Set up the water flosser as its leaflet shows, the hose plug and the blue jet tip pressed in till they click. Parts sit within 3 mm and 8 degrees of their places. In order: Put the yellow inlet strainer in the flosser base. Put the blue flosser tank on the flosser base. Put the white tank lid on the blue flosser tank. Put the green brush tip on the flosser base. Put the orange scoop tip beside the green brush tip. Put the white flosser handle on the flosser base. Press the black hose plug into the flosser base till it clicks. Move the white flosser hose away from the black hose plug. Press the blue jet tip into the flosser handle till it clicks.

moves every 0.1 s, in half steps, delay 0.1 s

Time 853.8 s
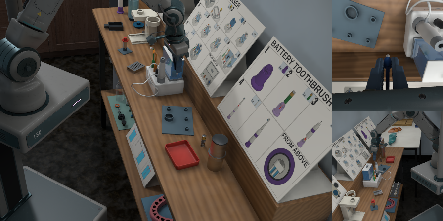C539 R524713577515599507461500592012e440607568

R448462551501490502500
R458476543501494502500
R474496526
R487506515500498500500
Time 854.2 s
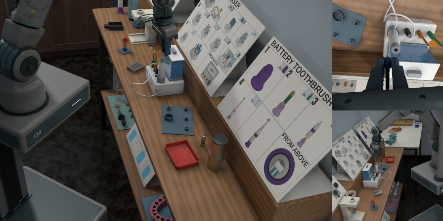C539 R513704588514599508454499589012e430602566

R496508506
hold
hold
hold
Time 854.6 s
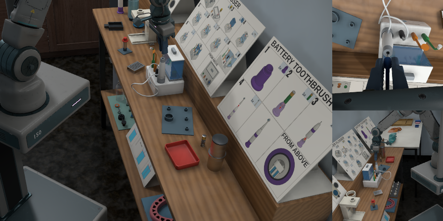C539 R512705590514599508453500588012e429601567

R500504500499500498500
R498508501497500497500
R498508501
R498506501
R499508498
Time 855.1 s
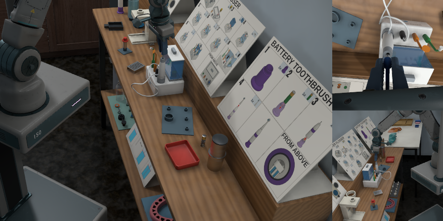C539 R511706590515599506453502588012e429602568

R499510498
hold
hold
hold
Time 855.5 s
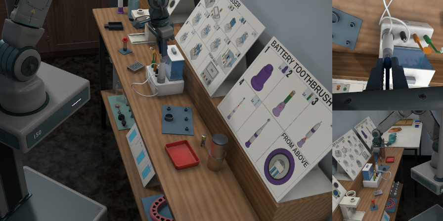C539 R511708590516599507453501588012e429602568

R500506500
R500512500
R500516500
R502520499
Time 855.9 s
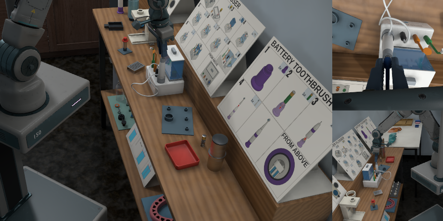C539 R511709590516599507453501588012e430602568

R499520498
R499522498
R500518500
hold
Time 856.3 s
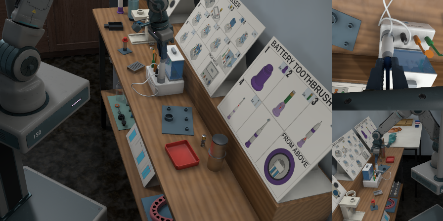C539 R511711590516598507453501588012e431603569

R499510498
R499504498e497502508
R499498498
R499494498498498501500
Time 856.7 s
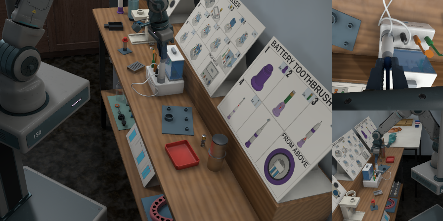C539 R511711590516598507453501588012e430603569

R500492500500488500500
R500494500500476500500
R500498500500466500500
R500500500500458500500
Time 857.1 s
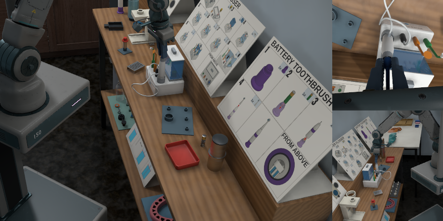C539 R511710590515599508446501584012e431603568

R501498497500454500500
R499498498500456500500
R500500500500462500500
R500500500500472500500
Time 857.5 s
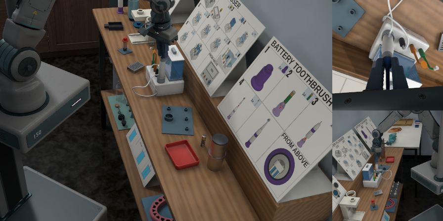C539 R511710590511599512422501562012e433602564

R499500498500498500500
R499500498500526500500
R500500500500546500500e482502523
R500500500499554498500
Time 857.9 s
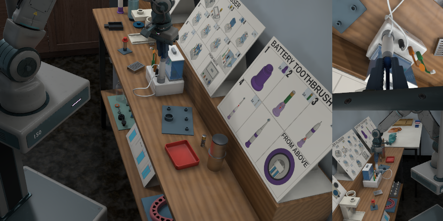C539 R511710590511599513420501560012e434602563

R500498500499550498500
R500498500500540500500
R500500500500524500500
R500500500500508500500
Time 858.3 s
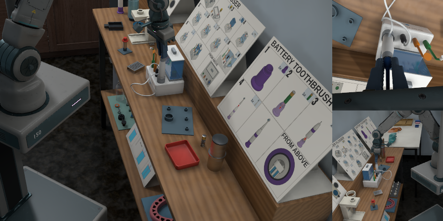C539 R511710590515599508446502584012e430602568

hold
hold
hold
R500502500
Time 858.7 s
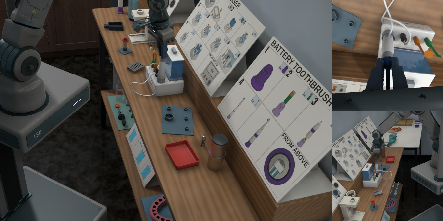C539 R511710590516599507449502586012e430603568

R500504500500500500513
hold
hold
hold
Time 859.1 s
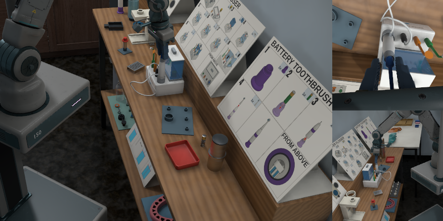C539 R511710590516599507449502586025e430603569

R499500498
R494490496
R490478493
R485464491
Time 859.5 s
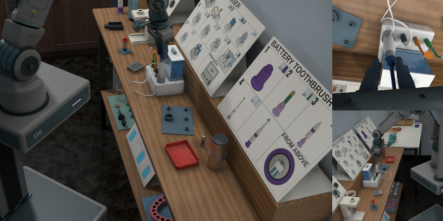C539 R511709589516599507449502586025e430602568

R482456488
R480450489
R477450488500500500510
R475452487
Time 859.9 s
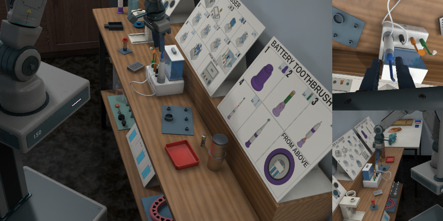C539 R507699587516598507449502586025e424598563

R468460486501500502538
R462478488
R456494489498500501516
R451496489
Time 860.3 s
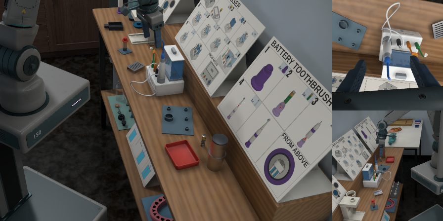C539 R500693585515598508449501586081e417594555

R451488489500500500500
R463484490
R478486494
R490492498
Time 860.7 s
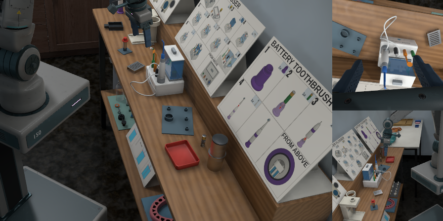C539 R491690583516598507449502586081e411590547

hold
hold
hold
R511496504501504502500
R521492508499510503469e509508531
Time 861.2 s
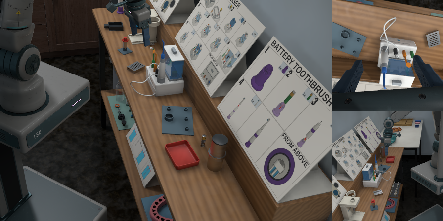C539 R490690583516599507449502586081e410590546

R537490514498524505500
R545490524498536510460
R545498524498540510478
R540510522498536510500
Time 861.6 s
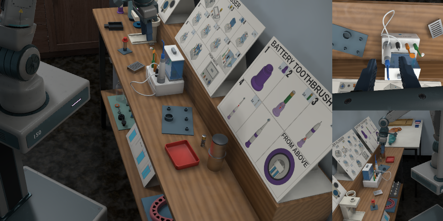C539 R497688586512599504464501593029e414593555

R536528517499528507500
R535546511498522505500
R534552507499512503500
R530546504
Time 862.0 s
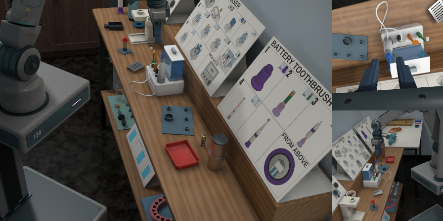C539 R505693589507600500485501599028e423599567

R522534501
R516522502
hold
hold
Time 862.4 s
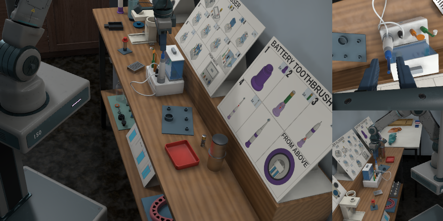C539 R510701590506600500487501599028e429604572

hold
R500500500
R500502500
R500510500
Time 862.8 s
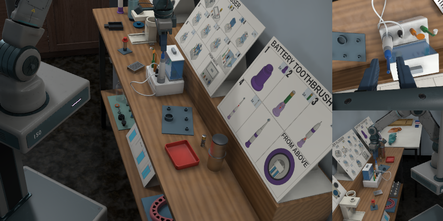C539 R511702590506600500486501599028e429604572

R502520499
R502530499
R502534499e509512516
R500528500
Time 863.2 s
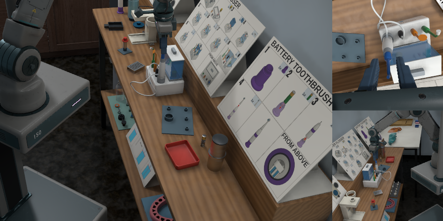C539 R511706590506600500487501599028e430605573

R501522502
R502512499
R502506499502500499473
hold
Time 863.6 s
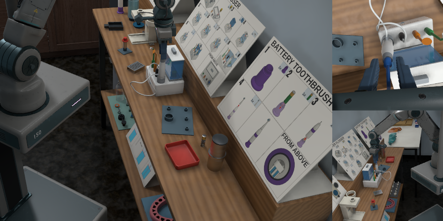C539 R511710590506600500487501599028e432607575

hold
hold
R498500501500498500500
R500498500500484500500
R500496500500468500500
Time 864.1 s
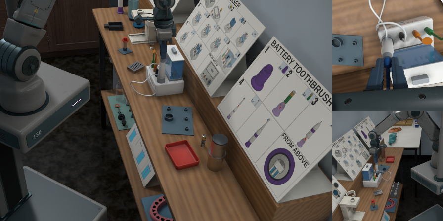C539 R511711590507600501486500599012e432607575

R502496499500456500500
R500498500500446500500
R500500500500436500500
R500500500500432500500e512496482
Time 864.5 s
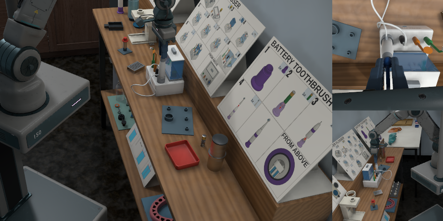C539 R511710590506600503457500590012e434605571

R499498498500430500500
R498498501498430501500
R499500498498434501500
R500500500500440500500
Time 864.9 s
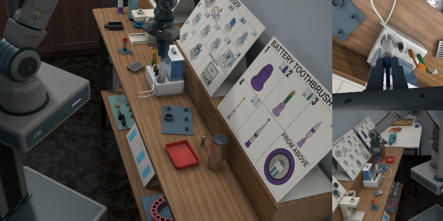C539 R511710590504600505418500557012e436604567

R500500500500450500500
R499498498500460500500
R500500500500478500500
hold
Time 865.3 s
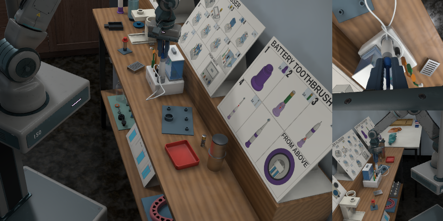C539 R511710590501600506403500523012e439604563

hold
hold
R499498498
R499498498500506500500
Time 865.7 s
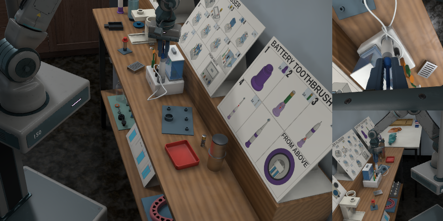C539 R511710590501600506402500520012e439604563

R500498500500518500500
R500500500500534500500
R500500500500544500500e488502516
R499500498500552500500
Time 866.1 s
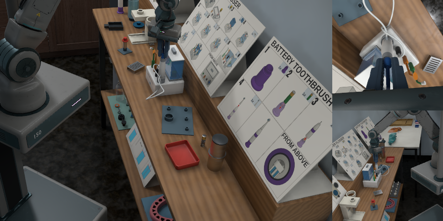C539 R511710590502600506407500537012e438604564

R500500500500556500500
R500500500500560500500
R500500500500560500500
R499500498500558500500
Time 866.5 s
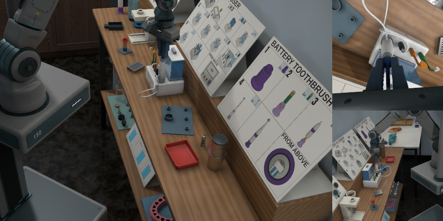C539 R511710590504600504430500572012e436605567

R500498500500554500500e486504523
R500498500500548500500
R500498500500540500500
R501502497500526500500
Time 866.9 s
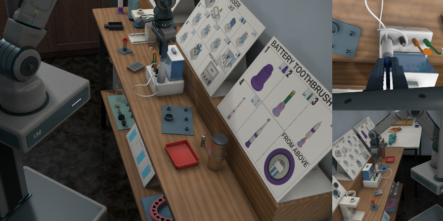C539 R511710590505600502462500592012e434606572

R500504500
R500504500500502500515
hold
hold
hold
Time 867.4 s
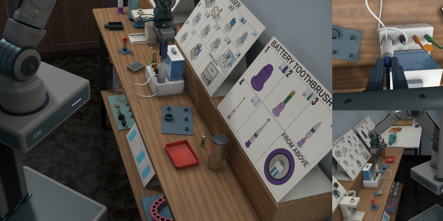C539 R511711590506600502469500595012e433606573

hold
hold
hold
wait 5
R495486498
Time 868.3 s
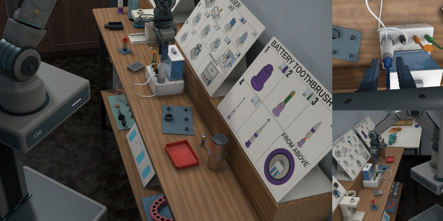C539 R511711590506600502469500595027e433606573

R485470496500500500515
R472446490
R461428486500500500540
R451424482500500500538
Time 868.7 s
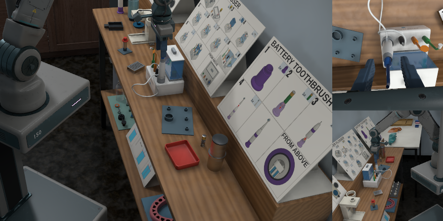C539 R508705589506600502469500595042e429603570

R448434481
R449460483
R454484485
R464492487
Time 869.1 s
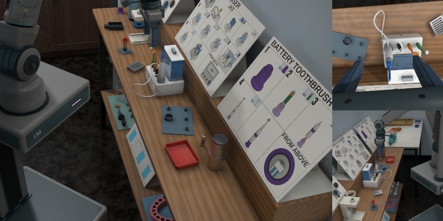C539 R498691586506600502469500595080e418595559

R474490492
hold
R496498500
R500500500
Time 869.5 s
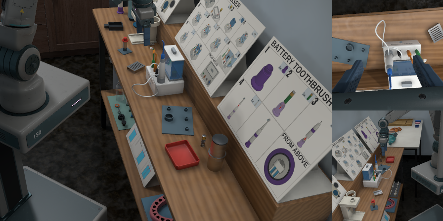C539 R492689584506600502469500595080e414592554

hold
hold
hold
hold
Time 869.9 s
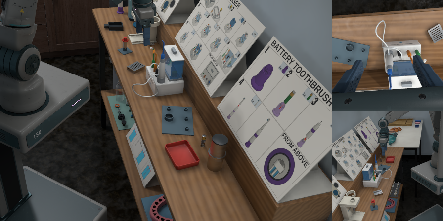C539 R492689584506600502469500595080e414592554

hold
hold
hold
hold
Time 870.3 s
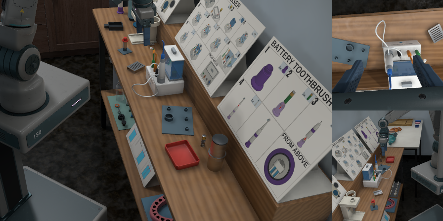C539 R492689584506600502469500595080e414592554

done
